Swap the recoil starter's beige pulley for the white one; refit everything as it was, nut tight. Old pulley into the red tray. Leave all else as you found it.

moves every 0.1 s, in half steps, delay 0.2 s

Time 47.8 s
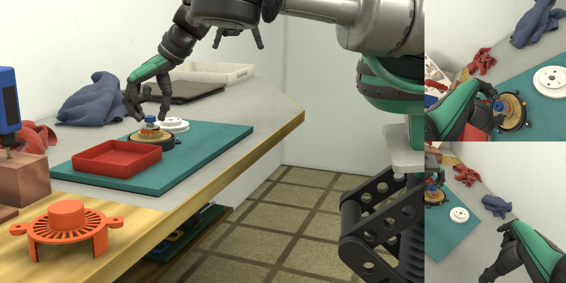C516 R515530578500600500403500525072t515488623i516605624m506544574r490540567l478539560e604520613 L465560512501600499591499459032t515477624i524430625m506430625r490460562l479461556e506498420

L496498499502596498500r500500502l500500502
L496498499502590498500
L496500499502590500500r500499501l500500501
L498500500502592500500r500499501e490562525
L498500500500600500500
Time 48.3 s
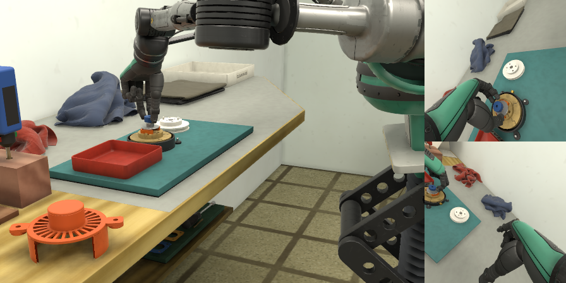C516 R515530578500600500403500525072t515488623i516605624m506544574r490540567l478539560e604520613 L465559512500600499529499404032t515477624i524430625m506430625r490461565l479462559e506506414

L498502500500610498500
L498500502500616500500
L500502502500618500500
L502500500500588500500
L504498501500542500500
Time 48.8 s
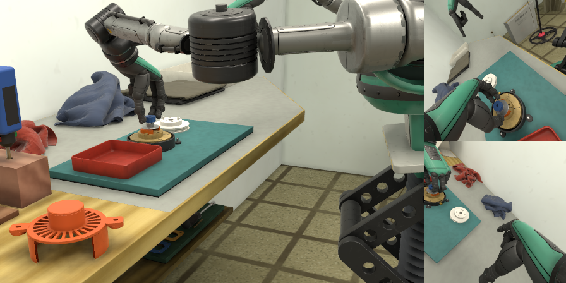C516 R515530578500600500403500525072t515488623i516605624m506544574r490540567l478539560e604520613 L464560512500600500433500426032t515477624i524430625m506430625r490460566l479461559e503516435

hold
hold
hold
L500502500t500497500i500504500m500504500
Lt500496500i500505500m500505500
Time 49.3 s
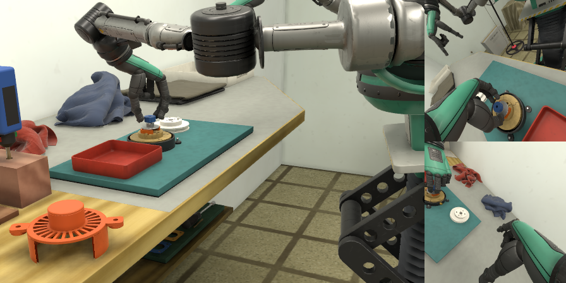C516 R515530578500600500403500525072t515488623i516605624m506544574r490540567l478539560e604520613 L465559512500600500426500433032t515477624i524430625m506430625r490460566l479461559e504515442

Li500505500m500505500
L500498500t500497500i500505500m500505500
Lt500497500i500505500m500505500
L500498500500494500500t500497501i500505500m500501500
L498500500498456500500t500496500i500500499e499498440
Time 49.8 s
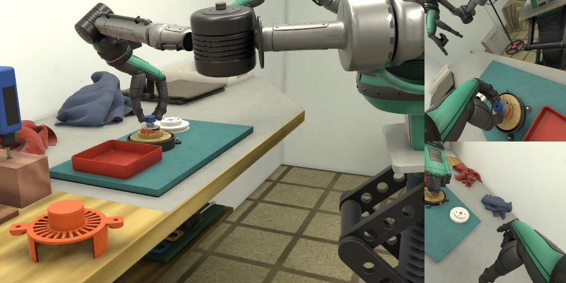C516 R515530578500600500403500525072t515488623i516605624m506544574r490540567l478539560e604520613 L465560512499600500426499432021t515472624i524437626m506436626r490460566l479461559e504515442

L498500498500412500500i499502499m500503498
L501500496500386500500t501492497i499505498m500506497r500500497l500499498
L502500498502382500500t501489496i498509498m500508497l501500497
L502500500502390500500r500500497l501499497e514468419
L502498500502398500500r500500497l501499497
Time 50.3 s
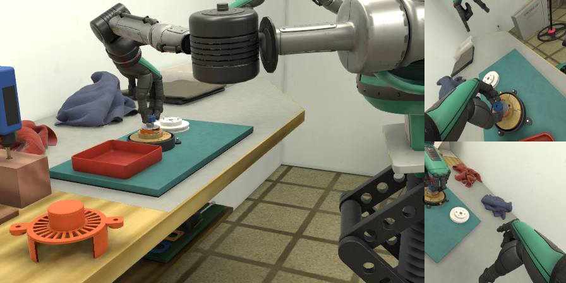C516 R515530578500600500403500525072t515488623i516605624m506544574r490540567l478539560e604520613 L465560512500600498497498400018t515470624i524437625m506437625r490460563l479461557e504515420

L502498500502404500500i499507498m500506498r500500497
L502498500500404500500r500500497l500500498
L502500500500404500500r500500497l500500498
L502500500500398502500
L500500500498390502500r500499497l500499498
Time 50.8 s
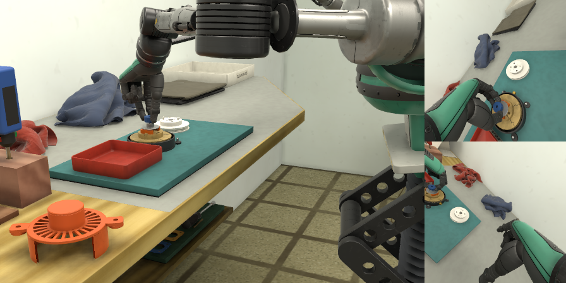C516 R515530578500600500403500525072t515488623i516605624m506544574r490540567l478539560e604520613 L465560512502600500567499425018t515470624i524438625m506437625r490460560l479460554e506505413

L500498500498384502500
L500498500498382502500
L500498500498380502500r499499499l500499499e492498603
L500496502498380500500
L500496502498380500500e505510614
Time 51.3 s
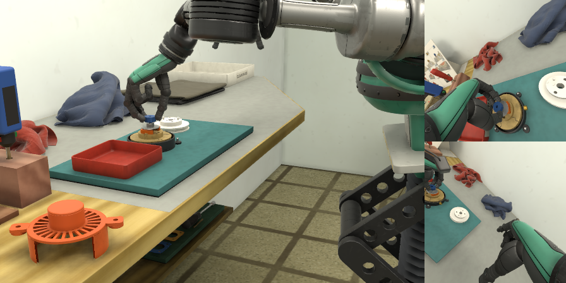C516 R515530578500600500403500525072t515488623i516605624m506544574r490540567l478539560e603520613 L465560512501600501599499515018t515471624i524438625m506437625r490459557l478459552e504503431

L500496500498380500500t502489497r500498499e515502616
L500494500496380499500e526500612
L500494500496386499500e531508607
L502498500498422500500
hold
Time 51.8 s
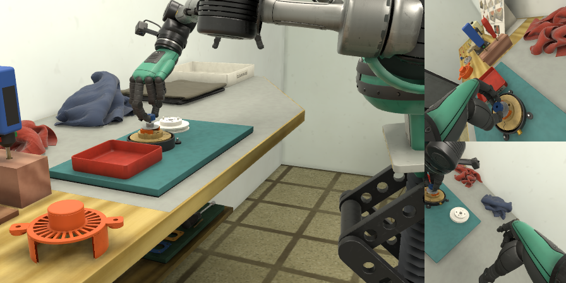C516 R515530578500600500403500525072t515488623i516605624m506544574r490540567l478539560e604520613 L464559512501600501538499592018t515471624i524438625m506438625r490457556l478458551e508504458

L500498498500494500500
hold
hold
hold
L506488499500504500500e499482496
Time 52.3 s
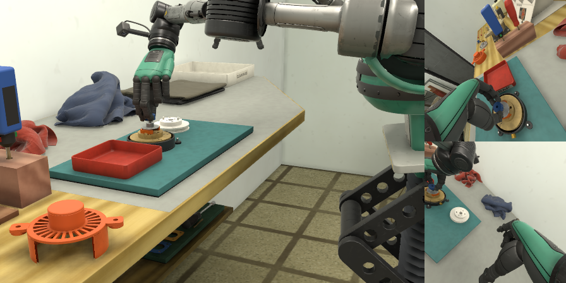C516 R515530578500600500403500525072t515488623i516605624m506544574r490540567l478539560e604520613 L465559512500600501524499597018t515471624i524438625m506438625r490457556l478458551e509505462

L513478495500510500500e496470483
L527476490500522500500e490464461
L541486482500532500500e487460446
L550496478500538500500e490454443
L552504477498538498500e496456444
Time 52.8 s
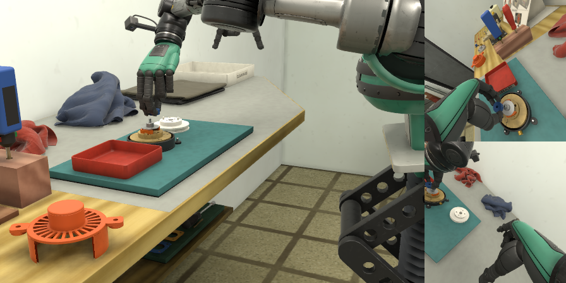C516 R515530578500600500403500525072t515488623i516605624m506544574r490540567l478539560e604520613 L469555511500600501537499593018t515471624i524438625m506438625r490457556l478458551e507499455

L552514479498540498500e497470450
L547522482498540498500e495486456
L543532483498540500500e495496458
L536538485500538500500e496500464
L529544488500538500500
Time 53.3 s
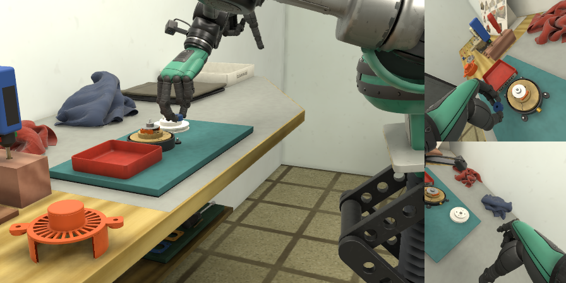C516 R515530578500600500403500525072t515488623i516605624m506544574r490540567l478539560e604520613 L483561505500600500569500572018t515471624i524438625m506438625r490457556l478458551e506492443

L523548491500538498500
L515546495498532498500
L509540498500524500500
L504532499500514500500
L500524498
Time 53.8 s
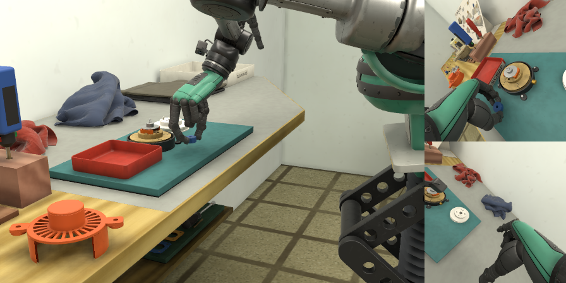C516 R515530578500600500403500525072t515488623i516605624m506544574r490540567l478539560e604520613 L487572504500600499586500551018t515471624i524438625m506438625r490457556l478458551e505495437

L500512500
hold
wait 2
L500500500t500494498i499503499m500502499
Lt500499500i500499500m500501500
Lt500501500m500499500
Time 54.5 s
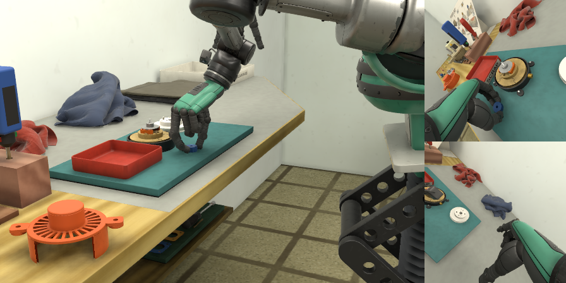C516 R515530578500600500403500525072t515488623i516605624m506544574r490540567l478539560e604520613 L487574503500600499587500550018t515471624i524438625m506438625r490457556l478458551e505496437

L500496500t500501500i500498500m500498500
L500484500t500502500i500497500m500497500
L500468500t500503500i500497500m500497500
L500450500t500505500i500492500m500492500r500502503l501502502e506472491
L500436500t500503500i500494500m500494500r500503504l500501503e508464490
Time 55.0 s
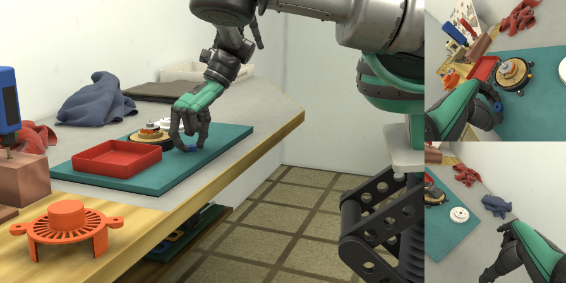C516 R515530578500600500403500525072t515488623i516605624m506544574r490540567l478539560e604520613 L487571504501600499587500550024t515474624i524435625m506435625r490457556l478458551e505495436

L500440500r500502507l501502506e507470489
L500454500r500501505e506480491
L498476498500500500500l500500503e503490495
Lr500500502l500500502e502494500
Lr500500502l500500502
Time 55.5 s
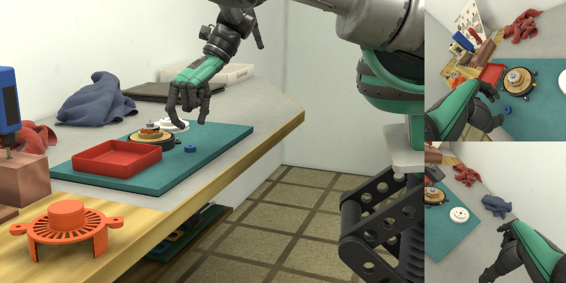C516 R515530578500600500403500525072t515488623i516605624m506544574r490540567l478539560e603520613 L487559503501600500587500550033t515477624i524429625m506429625r490460563l479461557e507489434

Lr500500502
L502502500r500500502
hold
hold
Lt500504501i499495501m500504498
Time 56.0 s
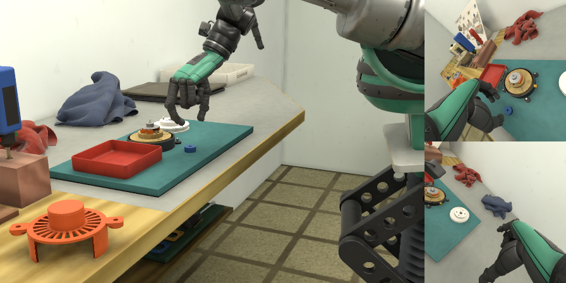C516 R515530578500600500403500525072t515488623i516605624m506544574r490540567l478539560e604520613 L487559503501600500587500550033t515477624i524429625m506429625r490460566l478461559e507489434

Lt500514502i497483502m499517487
Lt500526501i494474501m499526469
Lt501530498i494473498m500523460
Lt501522497i494481496m501511467
Lm501502480
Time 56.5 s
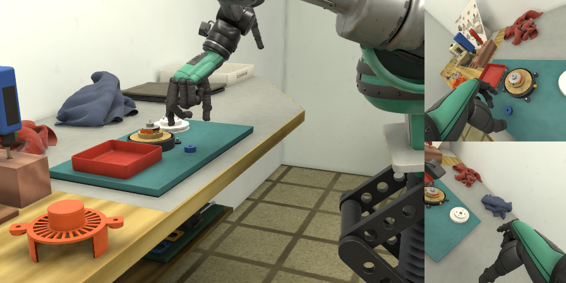C516 R515530578500600500403500525072t515488623i516605624m506544574r490540567l478539560e604520613 L487559503501600500587500550061t515505625i518400626m505456589r490460566l479460559e507489434

Lm501500491
Lt500502500m500500495
hold
hold
hold
